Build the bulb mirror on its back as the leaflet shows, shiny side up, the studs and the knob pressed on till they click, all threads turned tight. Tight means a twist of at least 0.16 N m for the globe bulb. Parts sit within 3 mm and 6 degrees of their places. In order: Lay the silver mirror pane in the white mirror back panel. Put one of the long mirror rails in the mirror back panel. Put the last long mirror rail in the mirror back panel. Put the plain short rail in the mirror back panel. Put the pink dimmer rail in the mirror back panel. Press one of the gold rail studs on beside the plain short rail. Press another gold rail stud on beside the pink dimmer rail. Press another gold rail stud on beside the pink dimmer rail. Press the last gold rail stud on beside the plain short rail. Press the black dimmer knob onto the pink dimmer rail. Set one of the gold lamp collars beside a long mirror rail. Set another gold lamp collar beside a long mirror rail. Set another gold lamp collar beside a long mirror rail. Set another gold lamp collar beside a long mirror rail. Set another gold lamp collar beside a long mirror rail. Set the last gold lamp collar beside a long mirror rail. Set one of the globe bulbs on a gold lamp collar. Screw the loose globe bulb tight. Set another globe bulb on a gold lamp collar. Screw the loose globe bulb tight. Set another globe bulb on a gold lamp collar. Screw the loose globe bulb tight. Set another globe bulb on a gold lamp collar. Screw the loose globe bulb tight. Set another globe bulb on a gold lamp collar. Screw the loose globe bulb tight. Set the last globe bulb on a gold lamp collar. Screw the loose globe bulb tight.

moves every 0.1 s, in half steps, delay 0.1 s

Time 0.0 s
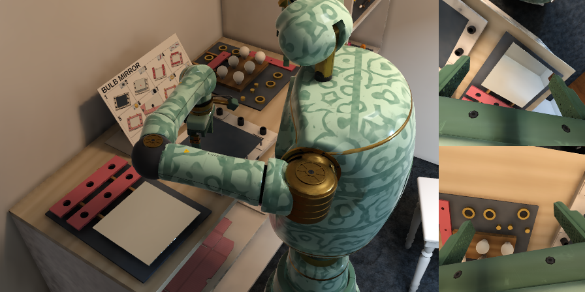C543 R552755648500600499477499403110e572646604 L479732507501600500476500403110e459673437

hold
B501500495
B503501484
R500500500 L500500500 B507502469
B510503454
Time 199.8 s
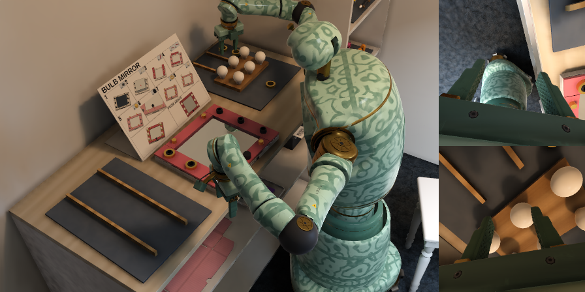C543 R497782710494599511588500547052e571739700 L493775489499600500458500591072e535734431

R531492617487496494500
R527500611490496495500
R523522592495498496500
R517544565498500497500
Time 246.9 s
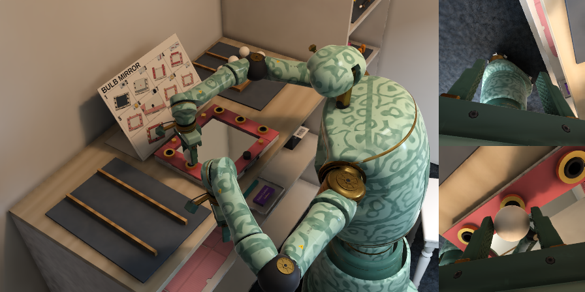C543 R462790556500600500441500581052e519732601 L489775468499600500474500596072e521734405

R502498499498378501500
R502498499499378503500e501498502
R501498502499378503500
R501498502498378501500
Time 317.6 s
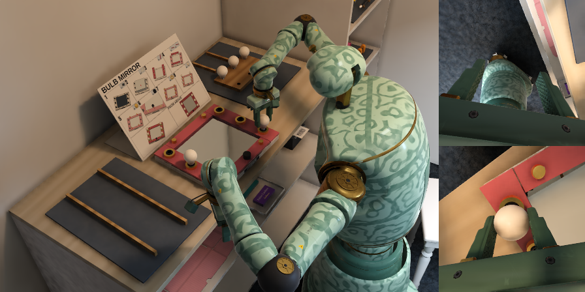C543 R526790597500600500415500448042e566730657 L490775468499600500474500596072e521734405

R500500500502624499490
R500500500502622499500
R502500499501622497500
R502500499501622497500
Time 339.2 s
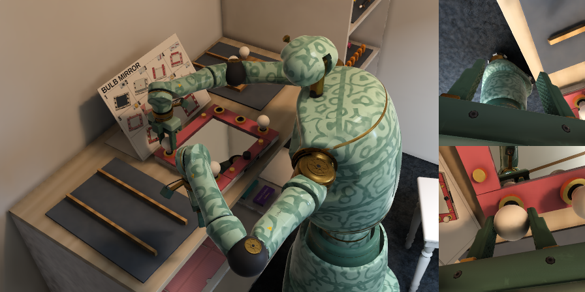C543 R442789571498600499571501430042e502745613 L473775481499600500474500596072e505734418

R503504505500528496500
hold
hold
R501500502500500500500
hold
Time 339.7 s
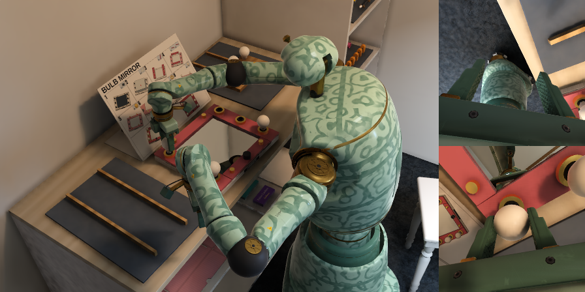C543 R442789571498600500554501416042e502745613 L473775481499600500474500596072e505734418

hold
hold
R500498500
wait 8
R503502501499484498510
R502502503499462498500
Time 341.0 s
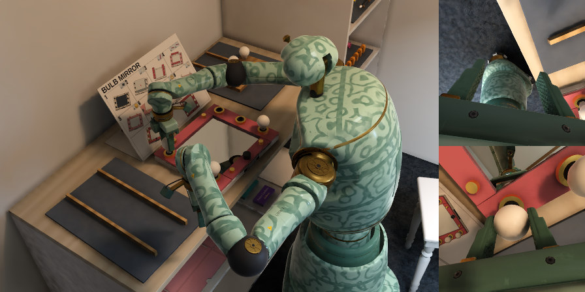C543 R442789571498600500554501416042e502745612 L473775481499600500474500596072e505734418

R502502503499428498500
R503500501497396499500
R502498499498382501500
R502498499498380501500
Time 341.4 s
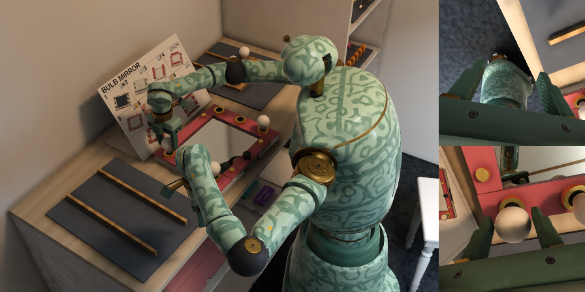C543 R442790572500600499588500453052e502743613 L473775481499600500474500596072e505734418

R502496499498378501500
R500498500497378502500
R500498500497378502500
R500498500499380503500
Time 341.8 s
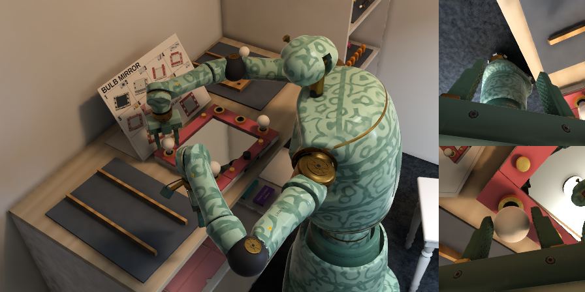C543 R442790572501600499592499540052e502739613 L473775481499600500474500596072e505734418

R502496499499380503500
R502496499498380501500
R500498500498380501500
R500498500498378504500
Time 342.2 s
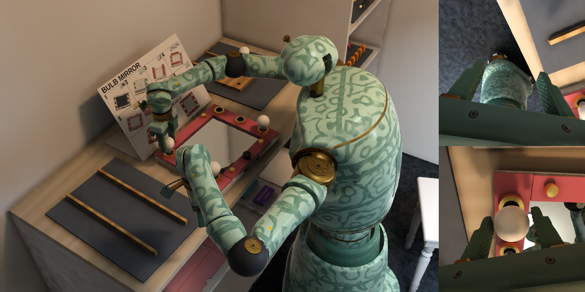C543 R442790572501600500527499596052e502736612 L473775481499600500474500596072e505734418

R500498500498378504500e500496504
R501498502498378501500
R500498500498378501500
R502496499499378503500
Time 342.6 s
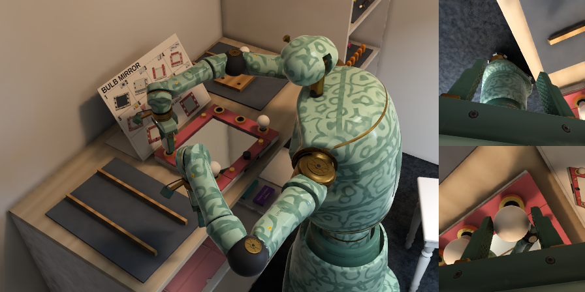C543 R442790572500600501441500581052e502734612 L473775481499600500474500596072e505734418

R502498499499380503500
R500498500498380501500
R500498500498378501500
R500498500498386501500
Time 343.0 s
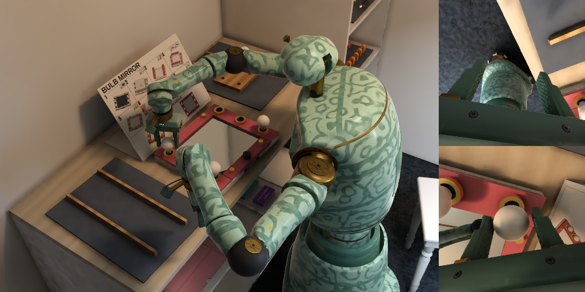C543 R442790572500600501400500505052e502732612 L473775481499600500474500596072e505734418

R502498499500428500500
R502498499500474500500
hold
hold
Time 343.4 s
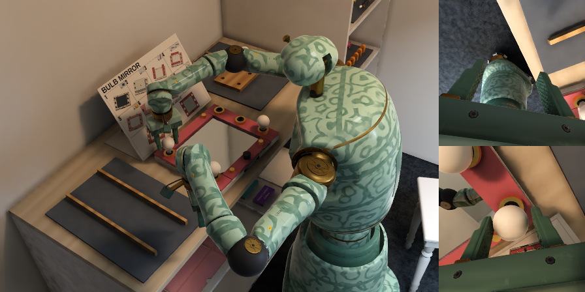C543 R442790572500600501412500452052e502730612 L473775481499600500474500596072e505734418

R500498500500518500460
R500500500500540500460
R500500500500574500460
R500500500502604499490
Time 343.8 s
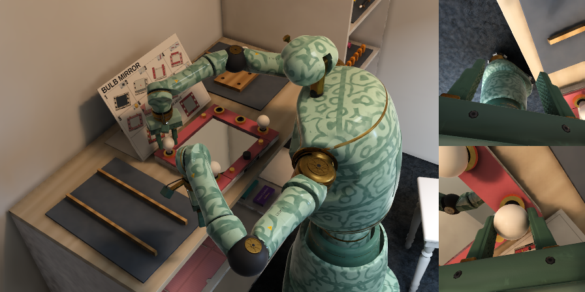C543 R442790572500600500407500464042e502731612 L473775481499600500474500596072e505734418

R500500500502618499490e497514499
R500500500502622499490
R500500500501622497500
R499500498501622497500
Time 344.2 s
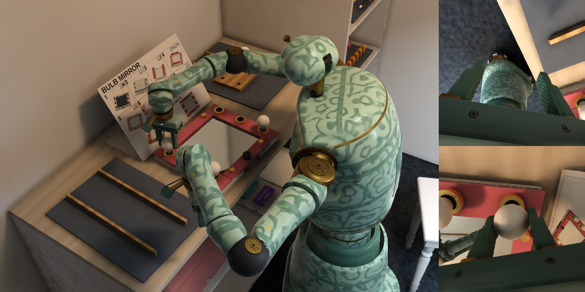C543 R442790572499600501410499544042e502733613 L473775481499600500474500596072e505734418

R499500498501622497500
R499500498500624496500
R500500500500622496500
R500500500499622498500e498520501
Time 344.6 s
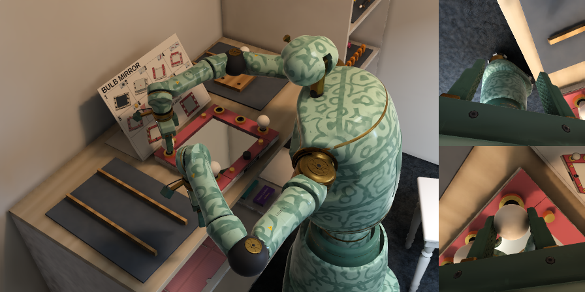C543 R443790572500600501478499597042e502734612 L473775481499600500474500596072e505734418

R500500500500622500500
R498502501500624500500
R498502501501622497500
R498502501501622497500
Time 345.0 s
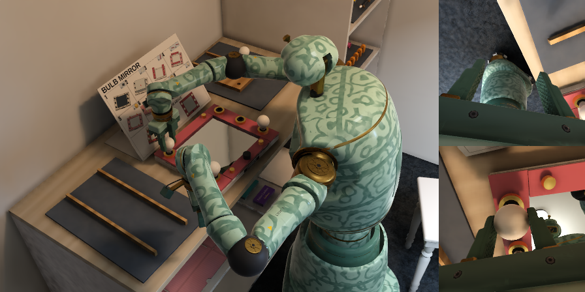C543 R442790571500600500563500578042e502738612 L473775481499600500474500596072e505734418

R499502503502622499500
R501502502503620498500
R501502502502622496500
R501502502501624494500
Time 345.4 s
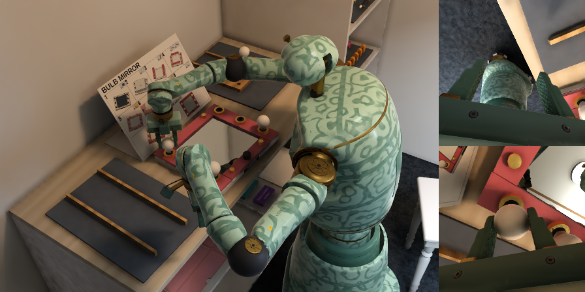C543 R442790571499600499600501500042e502741613 L473775481499600500474500596072e505734418

R501502502501624494500e497522492
R502502503501614494500
R503502501500572496500
R503502501498528497500
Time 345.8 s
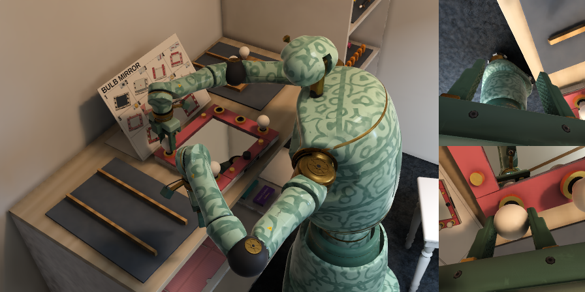C543 R442790571498600500564501423042e502745613 L473775481499600500473500596072e505734418

hold
hold
R503502501498484497510
R503502501498462497500
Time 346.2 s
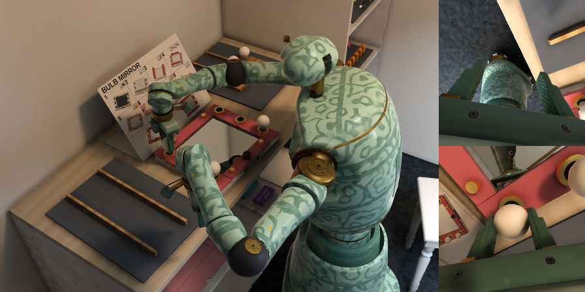C543 R442790571498600500554501416042e502745613 L473775481499600500474500596072e505734418

R503500501496426498500
R502496499497396499500
R502496499498382501500
R502498499498380501500
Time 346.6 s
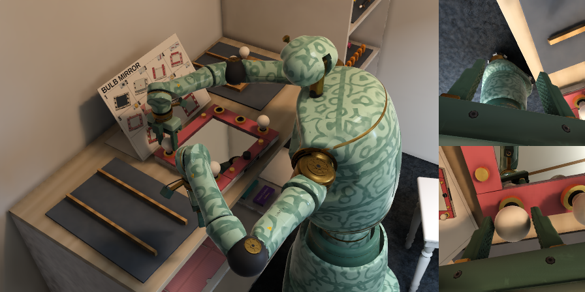C543 R442790572500600499588500453052e502743613 L473775481499600500474500596072e505734418

R501498502498380501500
R500498500497378502500
R500496500497378502500
R503498501499378503500
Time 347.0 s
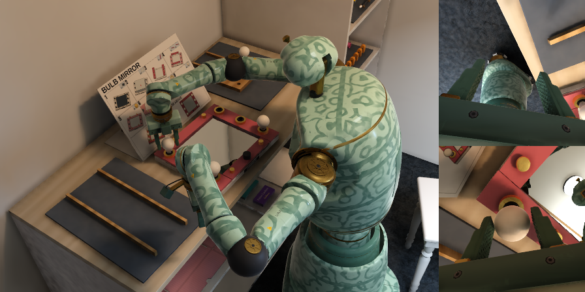C543 R442790572501600499592499539052e502739612 L473775481499600500474500596072e505734418

R502496499499380503500
R500498500498380501500
R500498500498378501500
R500498500498380501500
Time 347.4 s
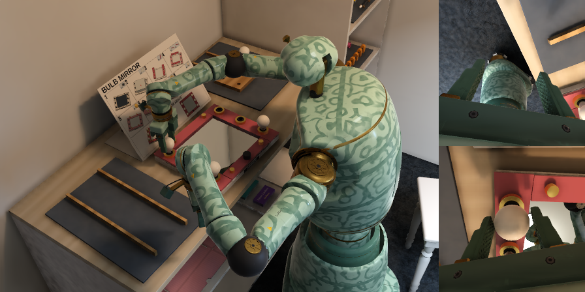C543 R442790572501600500526499597052e502736612 L473775481499600500474500596072e505734418

R500498500498378501500e502496499
R500496500498378504500
R501498502498380504500
R501498502498380501500
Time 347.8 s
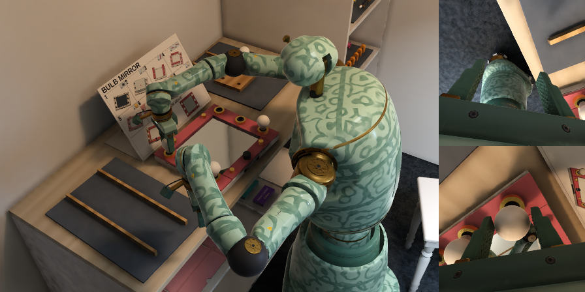C543 R442790572500600501441500581052e502734612 L473775481499600500474500596072e505734418

R502498499498380501500
R501498497498380501500
R500498500499378503500
R500498500499386503500
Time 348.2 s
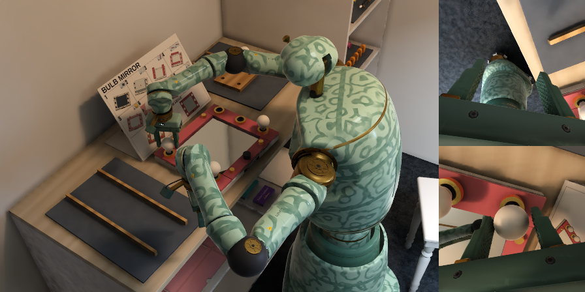C543 R442790572500600501400500504052e502732612 L473775481499600500474500596072e505734418

R501498502500430500500
R502498499500474500500
R502498499500496500500
hold
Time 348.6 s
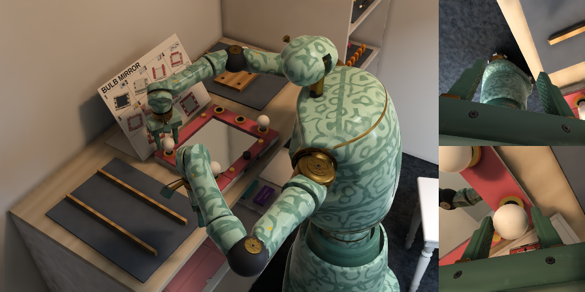C543 R442790572499600501412500452052e502730612 L473775481499600500474500596072e505734418

R501498502500504500460
R502498499500518500460
R502498499500538500460
R500498500500572500490
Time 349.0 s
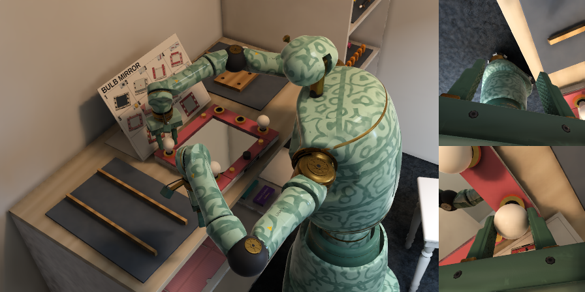C543 R442790572500600501410500456042e502730612 L473775481499600500474500596072e505734418

R500500500502604499490
R500500500502618499490
R500500500501622497500e498516497
R500500500501622497500
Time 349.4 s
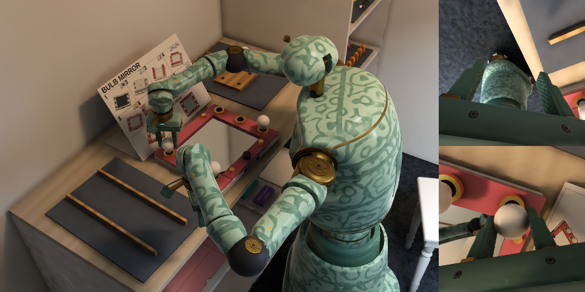C543 R442790572499600501403499522042e502731612 L473775481499600500474500596072e505734418

R500500500501620497500
R500500500501622497500
R500500500501622497500
R500500500501622497500
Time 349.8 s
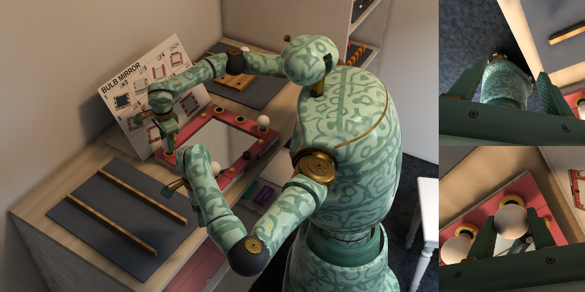C543 R442790572500600501457499590042e502734612 L473775481499600500474500596072e505734418

R500500500501622497500
R500500500501622497500
R500500500501622497500e497520499
R500500500501622497500
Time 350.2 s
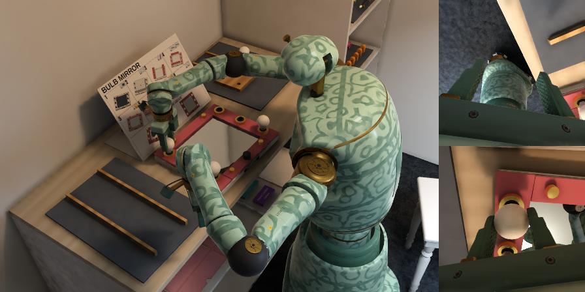C543 R442790572500600500544500590042e502736613 L473775481499600500474500596072e505734418

R501500502501624497500
R501502502501624497500
R501502502501622494500
R501502502501622494500
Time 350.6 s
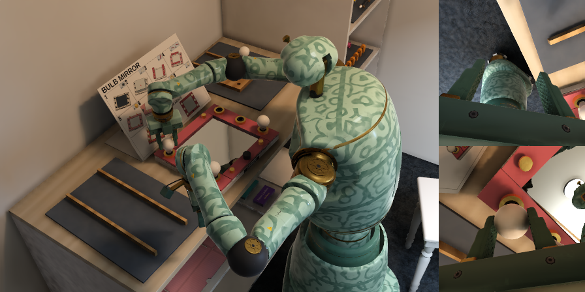C543 R442790571499600499598501522042e502740614 L473775481499600500474500596072e505734418

R501502502500622493500
R501502502498624494500
R501502502498614494500
R503502501497572495500e498514494
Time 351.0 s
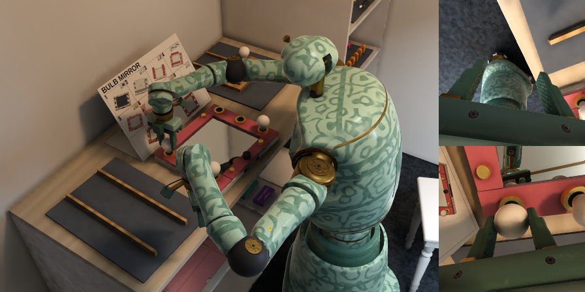C543 R442790571498600500578502437042e502743613 L473775481499600500473500596072e505734418

hold
hold
hold
R503502501496484498510
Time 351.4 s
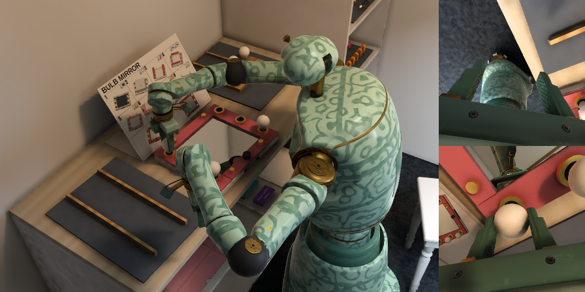C543 R442790571498600501555502416042e502744613 L473775481499600500474500596072e505734418

R503502501496462498500
R503502501496428498500
R502496499497396499500
R502496499498382501500
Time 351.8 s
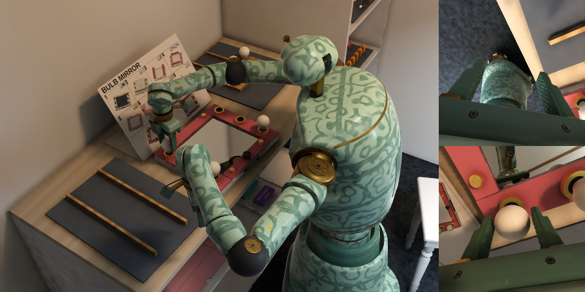C543 R442790572499600500576500435052e502743613 L473775481499600500474500596072e505734418

R502498499498378501500
R501498502498378501500
R500498500498380501500
R500496500498380501500
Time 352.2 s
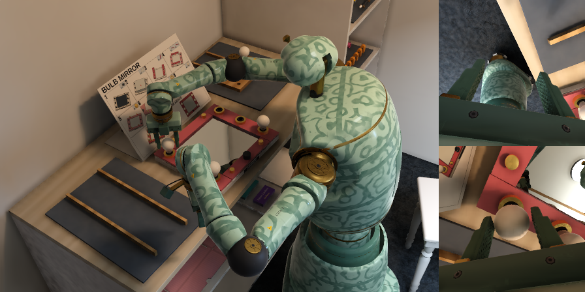C543 R442790572501600500598499518052e502739613 L473775481499600500474500596072e505734418

R502498499498380501500e502494499
R500498500497378502500
R501498502498378504500
R500496500499380503500
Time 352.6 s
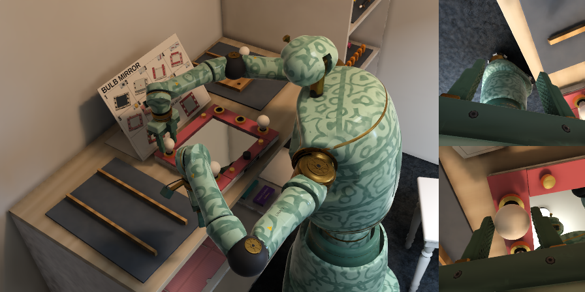C543 R442790572501600500547499588052e502737612 L473775481499600500474500596072e505734418

R502498499499378503500
R500498500498380501500
R501498502498378501500
R500498500498380501500
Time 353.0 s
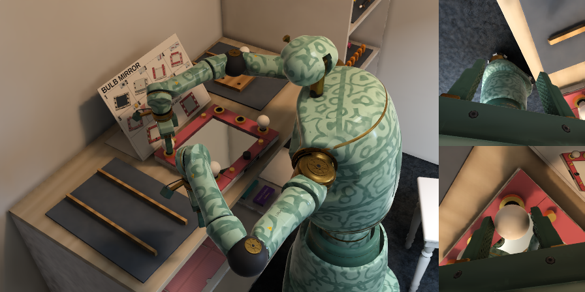C543 R442790572501600501461500592052e502734612 L473775481499600500474500596072e505734418

R502498499499380503500
R502498499499378503500
R501498502498380501500
R500498500498378501500
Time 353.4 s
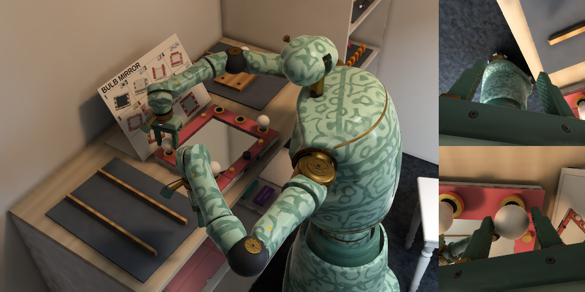C543 R442790572500600501404499527052e502732612 L473775481499600500474500596072e505734418

R500498500498378501500
R502498499498380501500
R502498499498388501500
R500498500498430501500
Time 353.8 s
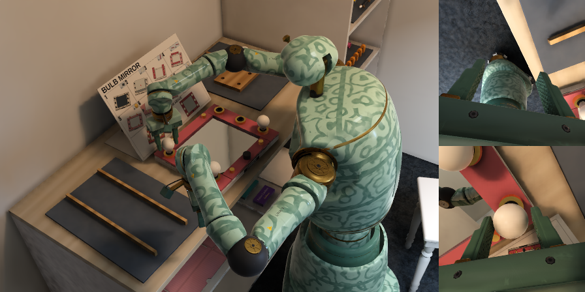C543 R442790572499600500420500441052e503730612 L473775481499600500474500596072e505734418

R500498500500474500500
hold
hold
R501498502500518500495
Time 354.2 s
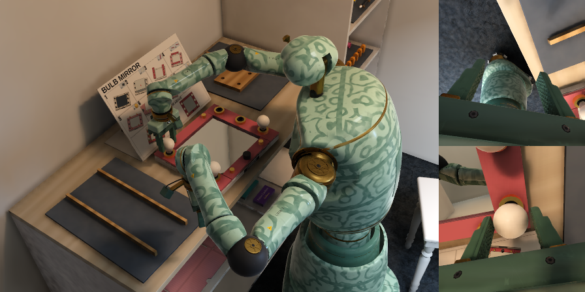C543 R442790572500600500442500419052e503729612 L473775481499600500474500596072e505734418

R501500502500538500500
R502500499500572500495e497512502
R502500499502604499500
R501500497502618499495
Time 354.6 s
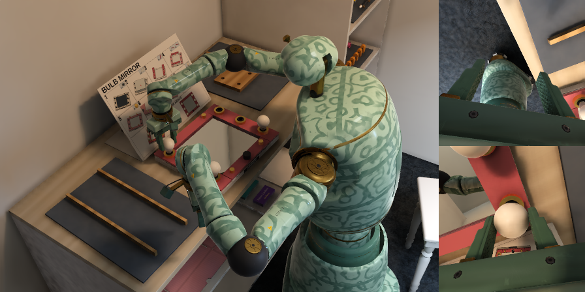C543 R442790572499600500421500438044e502730612 L473775481499600500474500596072e505734418

R501500497502620499500
R501500497501620497500
R501500497501622497500
R499500498501620497500
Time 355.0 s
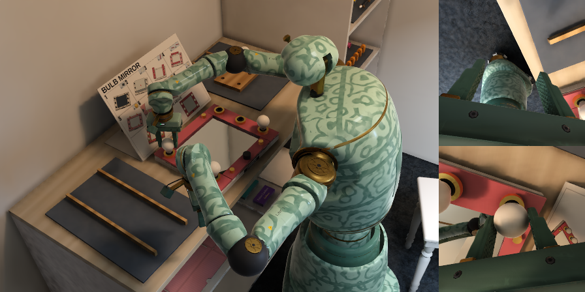C543 R442790572499600501402499522043e502732612 L473775481499600500474500596072e505734418

R499500498501622497500
R499500498499622498500
R499500498499620498500e498518501
R497500499499620498500
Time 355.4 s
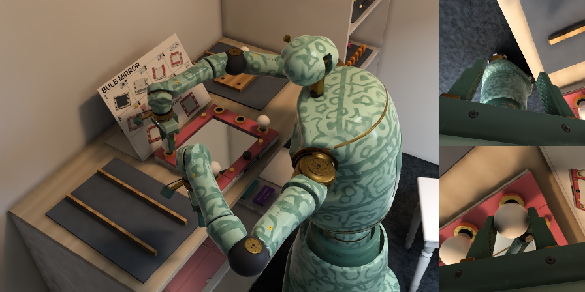C543 R443790572500600501456499590043e502733612 L473775481499600500474500596072e505734418

R497500499500622500500
R497500499500620500500
R497500499502622499500
R498500501502622499500
